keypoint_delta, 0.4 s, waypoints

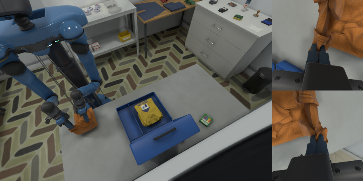R -554 886 285, 34 89 -32, 41 -44 -80, 5. L -448 886 339, 6 88 -46, -41 45 80, 7. Base. Camera 1823, -6 83 55, 100 8 0

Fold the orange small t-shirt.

R502501498501497495497502504 L501501498502497496498501504 B499500500
